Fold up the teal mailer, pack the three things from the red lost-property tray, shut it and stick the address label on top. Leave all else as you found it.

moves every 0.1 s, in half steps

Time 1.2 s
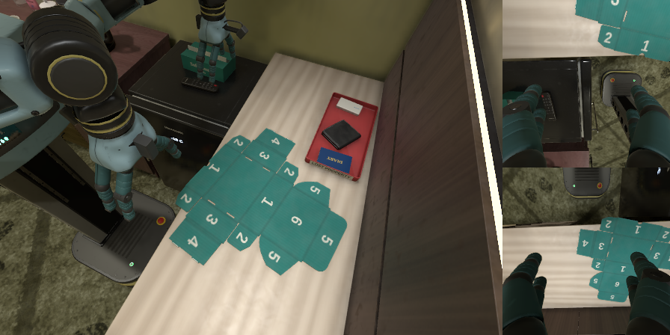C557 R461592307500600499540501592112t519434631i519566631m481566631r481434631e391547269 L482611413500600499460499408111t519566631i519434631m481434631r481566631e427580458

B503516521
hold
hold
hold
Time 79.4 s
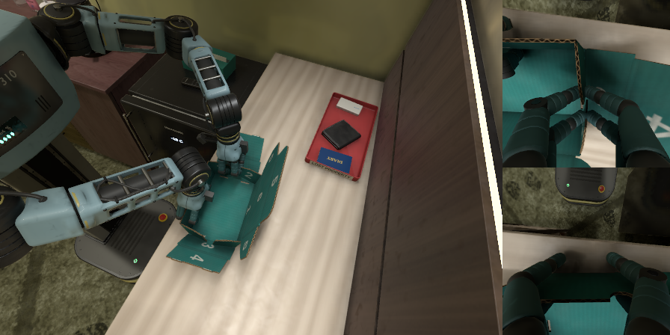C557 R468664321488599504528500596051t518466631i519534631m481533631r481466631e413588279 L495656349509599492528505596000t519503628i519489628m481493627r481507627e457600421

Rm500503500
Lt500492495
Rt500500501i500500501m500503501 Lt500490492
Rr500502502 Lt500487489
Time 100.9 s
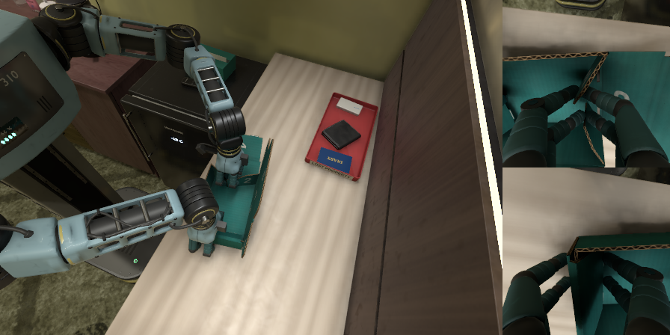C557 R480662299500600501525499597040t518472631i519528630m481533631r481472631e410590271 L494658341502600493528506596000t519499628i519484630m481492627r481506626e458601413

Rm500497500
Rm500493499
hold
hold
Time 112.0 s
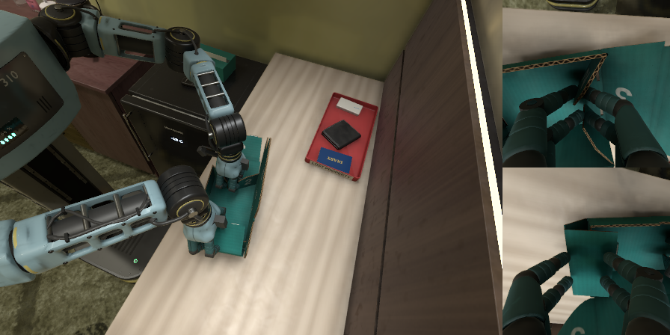C557 R484645295512599499519499598042t519472631i519530631m481527631r481473631e407581266 L494659339502600497534502594000t519498627i519483630m481491627r481505625e458601409

R498498479504502453500i500499500
R498498479504502453500
R497500476506504453500
R499502477512504452500i500498500
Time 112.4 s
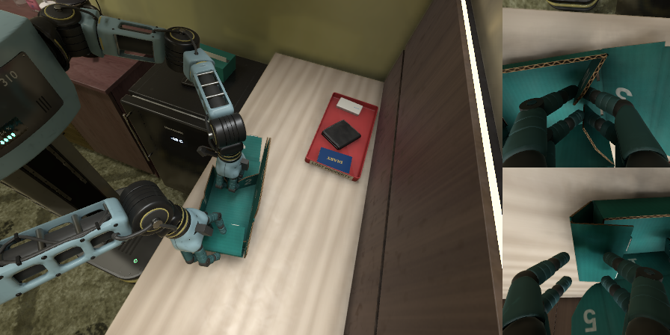C557 R485645290543590501519490598042t519471631i519530631m481529631r481471631e398578252 L494659339502600497534502594000t519498627i519483630m481491627r481505625e458601409

R498504482519506452500i500499500
R498506489523508455500
R502506494529510457500
R502510497532510459500
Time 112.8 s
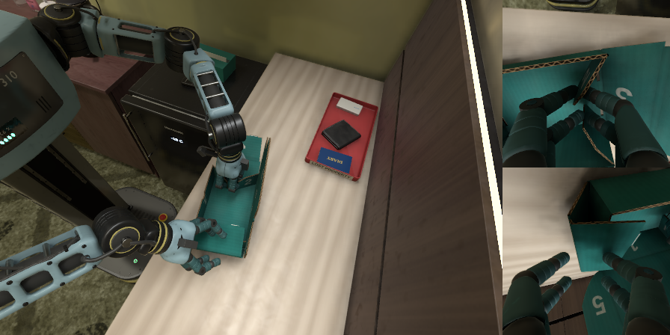C557 R485645288563577509519474595042t519471631i519529631m481529631r481471631e389582243 L494659339502600498534501594000t519498627i519483630m481491627r481505625e458601409

R502510497534510463500
R502512497533510464500
R505512496532512469500
R506512499530512472500
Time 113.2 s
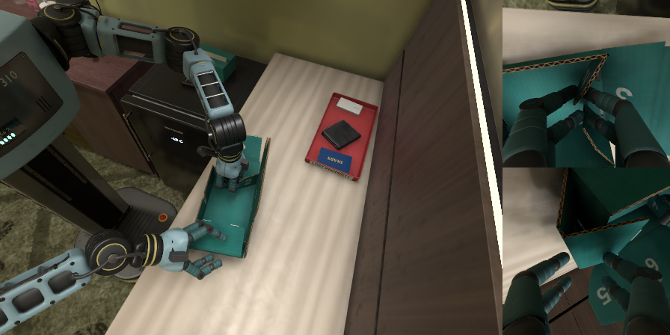C557 R486647288579559518517451586042t519471631i519529631m481529631r481471631e382593237 L494659339502600498534501594000t519498627i519483630m481491627r481505625e458601409

R507508507520508482500
R506504519510504490500
R506502529
R507502535
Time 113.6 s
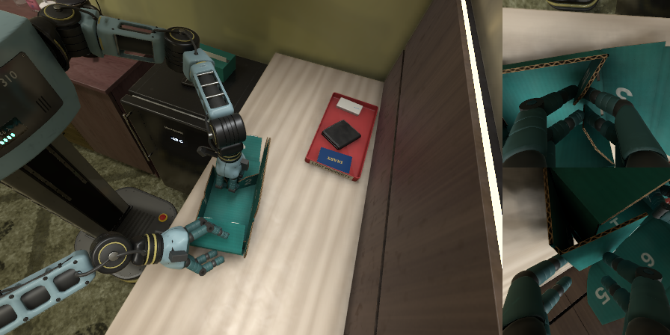C557 R488647291584550520516443580042t519471631i519529631m481529631r481471631e380601238 L494659339502600498534501594000t519498627i519483630m481491627r481505625e458601409

R506504533t499500500
R505504528
R504502522
R504500515t500501500
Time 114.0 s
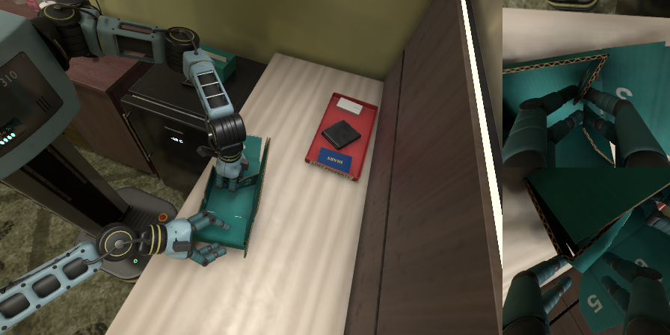C557 R488648295584550520516443580042t518471631i519529631m481529631r481471631e383603239 L494659339502600498534501594000t519498627i519483630m481491627r481505625e458601409

R501500508
hold
hold
hold
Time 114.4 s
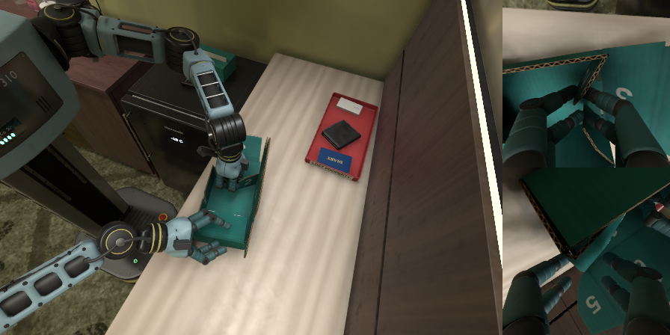C557 R488648296584550520516443580041t518471631i519529631m481529631r481471631e383603240 L494659339502600498534501594000t519498627i519483630m481491627r481505625e458601409

R501504506485500504500i500495500m500495500r500505500e517482507
R501508508469500505500
R503508510458500507500i500495500m500495500
R501508508455500507500i500495500m500495500r500505500
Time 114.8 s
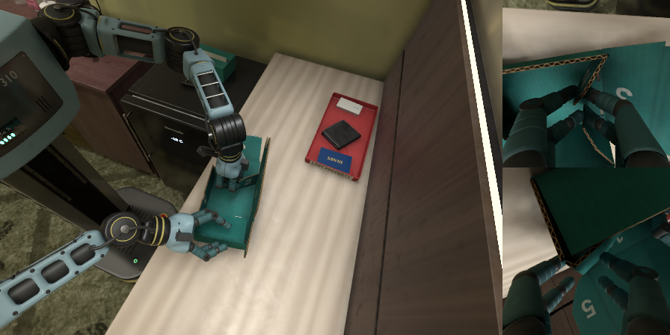C557 R489649297583554512516455588037t518471631i519525631m481525631r481475631e387600242 L494659339502600498534501594000t519498627i519483630m481491627r481505625e458601409

R501508506454500509500i500501500m500495500r500505500
R499506504456500510500i500501500m500495500
R499504504459500510500m500495500r500505500
R500502503463502508500m500495500r500505500
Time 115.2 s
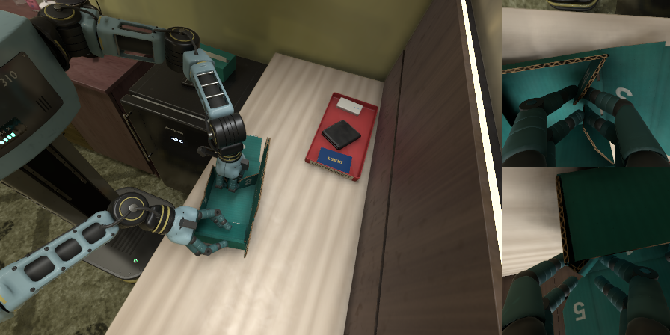C557 R489650297580560496518483597037t518472631i519525631m481519631r481481631e393596246 L494659339502600498534501594000t519498627i519483630m481491627r481505625e458601409

R499500502468502507500m500495500
R498498499474500506500m500495500r500505500
R500498497482500504500m500495500r500504500e513482512
R500498497489500502500m500495500r500504500
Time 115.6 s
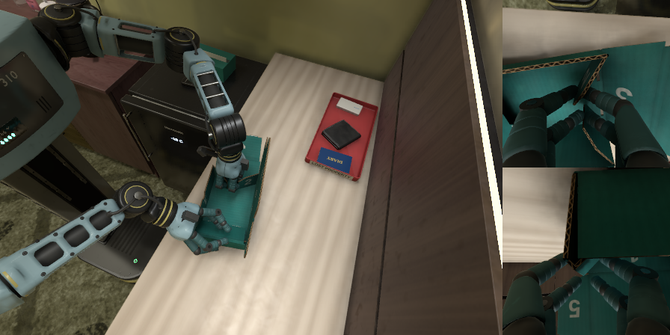C557 R489650296578561486519498598037t518472631i519525631m481513631r481486631e397593250 L494659339503600498534501594000t519498627i519483630m481491627r481505625e458601409

Rm500495500r500505500
Rm500495500
Rm500495500r500505500
Rm500495500r500505500
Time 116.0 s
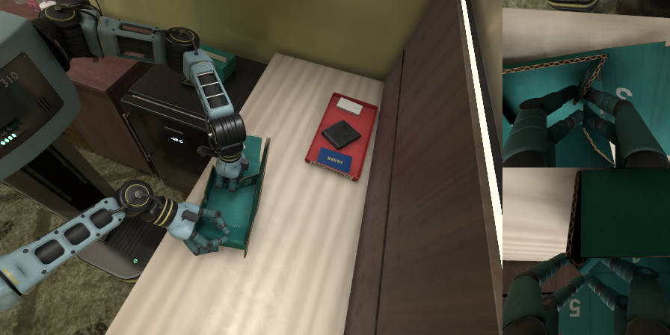C557 R489650296578561485519500598038t518472631i519526631m481508631r481491631e397592250 L494659339502600498534501594000t519498627i519483630m481491627r481505625e458601409

Rm500496500r500505500
Rt500501500i500498500m500499500r500501500
Rt500512497i500482495m500485492r500514492
Rt500522493i500468487m500472481r500528482
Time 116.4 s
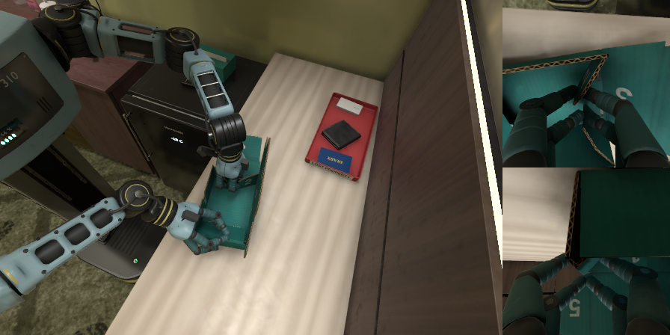C557 R489650296578561485519500598034t518474631i519525631m481506631r481493631e397592250 L494659339502600498534501594000t519498627i519483630m481491627r481505625e458601409

Rt500526489i500460478m500465472r500535473
Rt500517492i500465480
Rt500516493i500472484m500462471r500537472
Ri500474485
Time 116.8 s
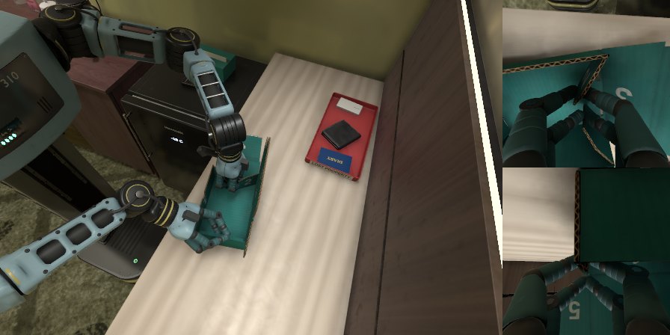C557 R489650296578561485519500598004t518489626i519509627m481504630r481495630e397593250 L494659339502600497534502594000t519498627i519483630m481490627r481505625e458601409

hold
Rt501513495i500476486m500464474r500536475
R498500499t501507498i500483492m500471482r500529483
R499502502t500501501i500492497m500479489r500522490
R499504502t500502500m500478488r500522489
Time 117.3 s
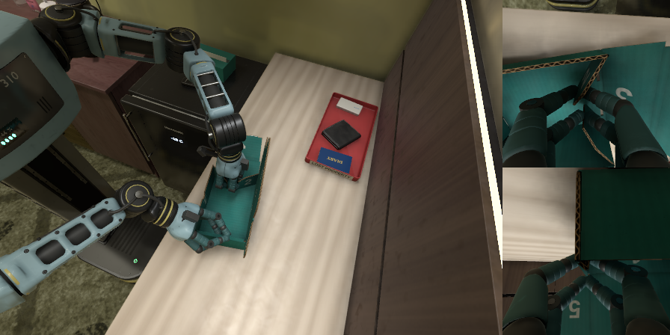C557 R489650296578561485519500598005t519489627i519510629m481504632r481494631e397593250 L494659339502600498534502594000t519498627i519483630m481490627r481505625e458601409

R499506502t500504499i500489496m500477488r500523488
R500508500t500506498m500476487r500524487
R500510500t500507498i500487495m500474486r500526486
R500512500t500509496i500484492m500471482r500529482
